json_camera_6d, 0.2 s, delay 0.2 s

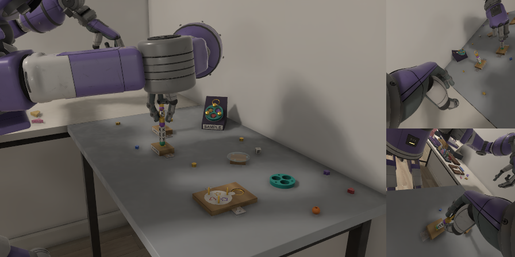R -81 -32 1016, 0 94 34, -89 -15 42, 16, tips 15 31 124, 24 62 126, 6 63 126, -10 40 66. L -280 -226 1258, 0 94 34, -100 3 -9, 36, tips 15 -21 125, 24 -72 125, 6 -72 125, -10 -40 66. Base. Camera 1214, 0 -94 -34
{"right": {"position": [-0.081, -0.032, 1.016], "rotation": [-0.448, 0.304, -0.840, -0.894, -0.151, 0.422], "gripper": 0.016, "thumb": [0.015, 0.031, 0.124], "index": [0.024, 0.062, 0.126], "middle": [0.006, 0.063, 0.126], "ring": [-0.010, 0.040, 0.066]}, "left": {"position": [-0.280, -0.226, 1.258], "rotation": [0.091, 0.337, -0.937, -0.996, 0.028, -0.087], "gripper": 0.036, "thumb": [0.015, -0.021, 0.125], "index": [0.024, -0.072, 0.125], "middle": [0.006, -0.072, 0.125], "ring": [-0.010, -0.040, 0.066]}, "base": [0.000, 0.000, 0.000]}

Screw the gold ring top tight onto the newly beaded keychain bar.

{"right": {"position": [-0.082, -0.031, 1.017], "rotation": [0.291, 0.317, -0.902, -0.957, 0.102, -0.273], "gripper": 0.016, "thumb": [0.015, 0.032, 0.124], "index": [0.024, 0.062, 0.126], "middle": [0.006, 0.063, 0.126], "ring": [-0.010, 0.040, 0.066]}, "left": {"position": [-0.280, -0.225, 1.258], "rotation": [0.091, 0.336, -0.938, -0.996, 0.027, -0.087], "gripper": 0.037, "thumb": [0.015, -0.021, 0.125], "index": [0.024, -0.072, 0.125], "middle": [0.006, -0.072, 0.125], "ring": [-0.010, -0.040, 0.066]}, "base": [0.000, 0.000, 0.000]}
